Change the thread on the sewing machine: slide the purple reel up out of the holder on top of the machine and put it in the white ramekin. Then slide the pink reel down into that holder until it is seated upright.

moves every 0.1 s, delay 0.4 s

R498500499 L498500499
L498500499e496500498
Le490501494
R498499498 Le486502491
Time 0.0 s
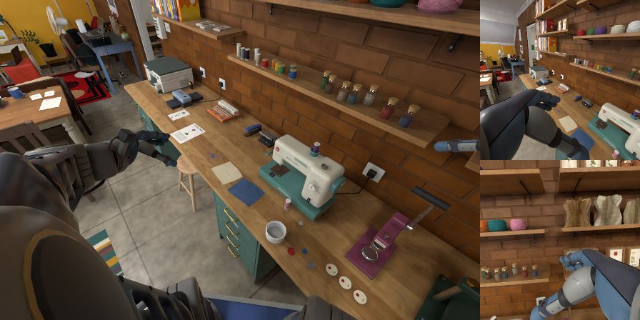C543 R588547314496551586594473520081t513490603i518589604m503590605r489590602e510544208 L457583348572560534540504409080t513510603i518411604m503411605r489410602e475525247

Le485502490
Le484503490
Le483503490
Le481504490
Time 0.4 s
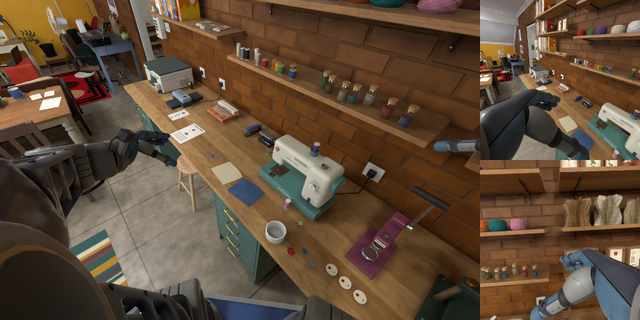C543 R588547314496551586594473520081t513490603i518589604m503590605r489590602e510544208 L457583348572560534540504409080t513510603i518411604m503411605r489410602e472526244

Le480504490
Le480505490
Le479506491
Le478507491
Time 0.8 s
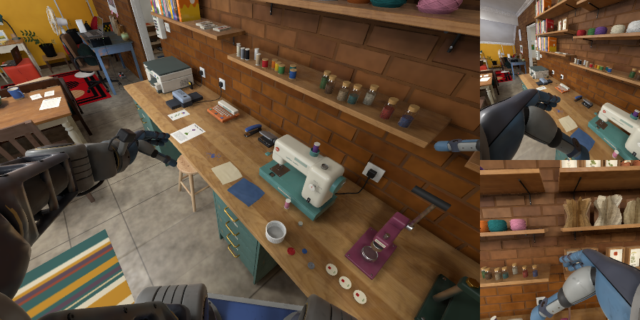C543 R588547314496551586594473520081t513490603i518589604m503590605r489590602e510544208 L457583348572560534540504409080t513510603i518411604m503411605r489410602e465527239

Le477507492
Le477507493
Le478508494
Le478508495
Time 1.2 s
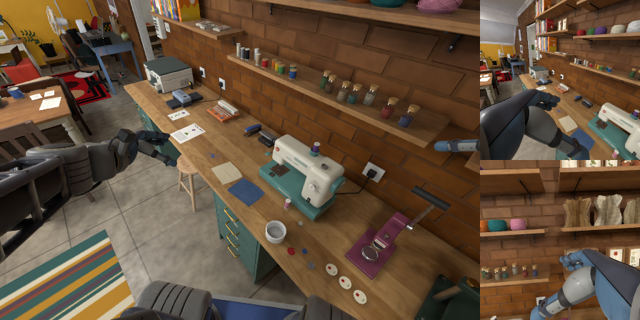C543 R588547314496551586594473520081t513490603i518589604m503590605r489590602e510544208 L457583348572560534540504409080t513510603i518411604m503411605r489410602e455530234

Le479508496
Le480508497
Le481508498
Le482508499
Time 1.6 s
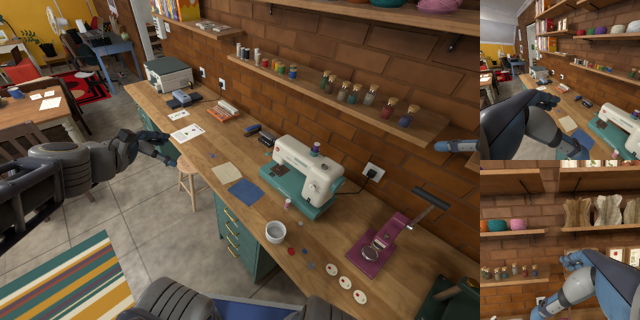C543 R588547314496551586594473520081t513490603i518589604m503590605r489590602e510544208 L457583348572560534540504409080t513510603i518411604m503411605r489410602e446534230

Le483507500
Le485507501
Le486506501
Le486506502
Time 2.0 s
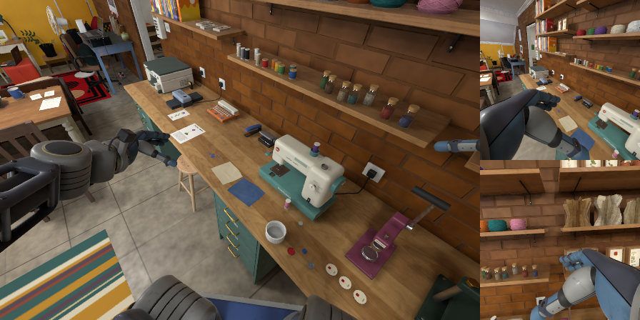C543 R588547314496551586594473520081t513490603i518589604m503590605r489590602e510544208 L457583348572560534540504409080t513510603i518411604m503411605r489410602e438538228

Le487506502
Le488506502
Le488505503
L501501500t500494501i500506501m500507500r500507500
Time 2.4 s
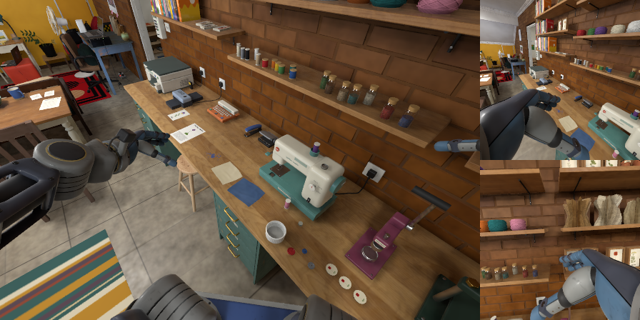C543 R588547314496551586594473520081t513490603i518589604m503590605r489590602e510544208 L457583348572560534540504409080t513510603i518411604m503411605r489410602e431542227

L509504504500500501500t500489501i500512501m500512500r500512500e498495512
L519507511499499502500t500488501i500513501m500512500r500512500e505486521
L530511518498499503500t500495500i500503500m500499500r500506500
L539515523497498504500t500487500i500506500m500503500r500505500
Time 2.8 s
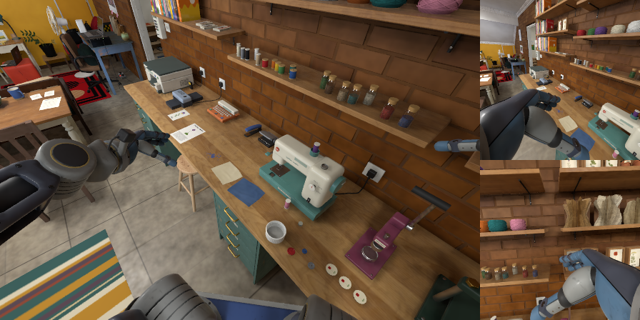C543 R588547314496551586594473520081t513490603i518589604m503590605r489590602e510544208 L457583348572560534540504409080t513509604i518413605m503412605r489412602e427545226

L543516525497498504500t500496500i500503500m500505500r500504500
L544516526498498504500m500505500
L544516526498498504500t500499500m500501500
L544517526498498504500t501483499i500509500m500503500
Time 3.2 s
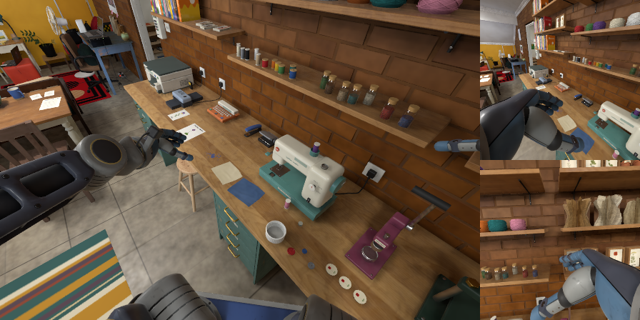C543 R588547314496551586594473520081t513490603i518589604m503590605r489590602e510544208 L469587356569564534542503409063t513497605i518423606m503420605r490423602e432537238

L544517526498498504500t500499500i500500499m500501500
L544516525497498504500t500505500i500499500m500502500
L543516525497498504500
L543516525498498504500
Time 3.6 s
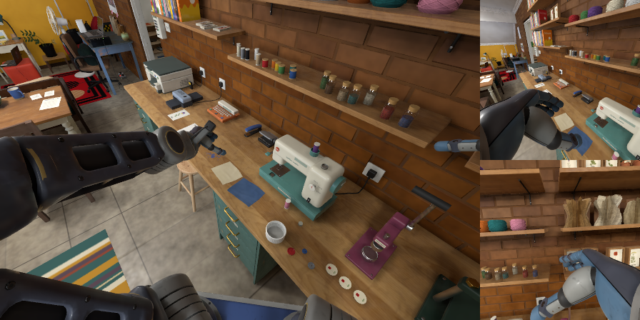C543 R588547314496551586594473520081t513490603i518589604m503590605r489590602e510544208 L489595368564570533544502410050t513490605i518428606m503425605r490426602e447526259

L544515525498498504500e571506531
L544516525498498504500e569512529
L544517525498499504500e564517527
L543518525497498504500
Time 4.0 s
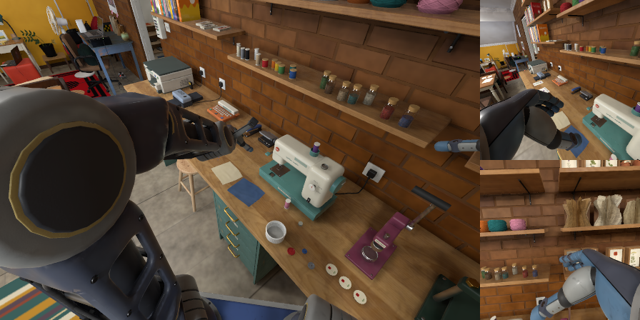C543 R588547314496551586594473520081t513490603i518589604m503590605r489590602e510544208 L508602380558575532547501412054t513494605i518427606m503427605r490426602e472523275

L543518525497498504500
L544517525498498503500
L543517526498498503500
L543518526498498504500
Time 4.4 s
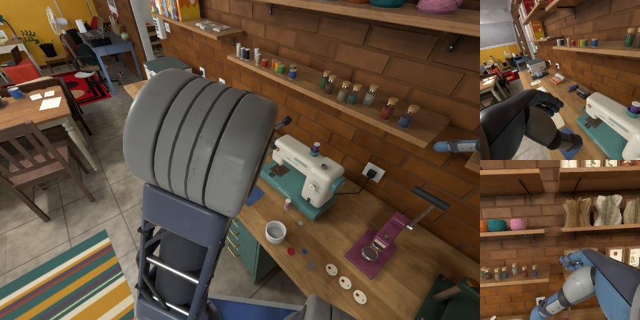C543 R588547314496551586594473520081t513490603i518589604m503590605r489590602e510544208 L527610391552580530549501413055t513494605i518427606m503427605r490426602e499530286

L542518526498498504500
L543518526498499504500
L543518526498499503500
L542518525498498503500
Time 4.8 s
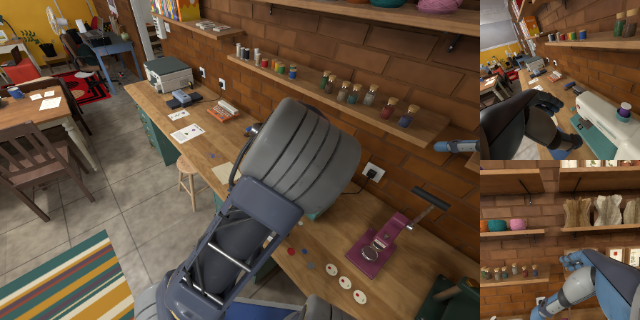C544 R588547314496551586594473520081t513490603i518589604m503590605r489590602e510544208 L546618403547584528551500414055t513494605i518427606m503427605r490426602e519543295

L539517523498498503500
L534515520498499503500
L525510515499499502500
L515506509500499501500
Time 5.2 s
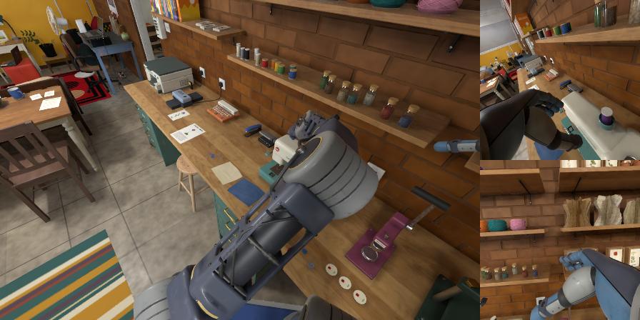C544 R588547314496551586594473520081t513490603i518589604m503590605r489590602e510544208 L565627415541588525553500415055t513494605i518427606m503427605r490426602e534562304

L507503503500500501500
hold
hold
hold
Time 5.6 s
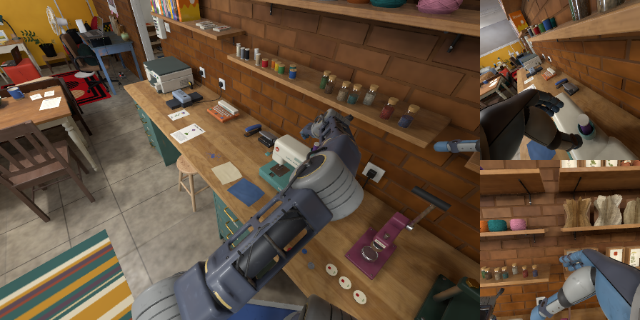C544 R588547314496551586594473520081t513490603i518589604m503590605r489590602e510544208 L577632422537590524555500416055t513494605i518427606m503427605r490426602e538577313

hold
hold
L497498498
hold
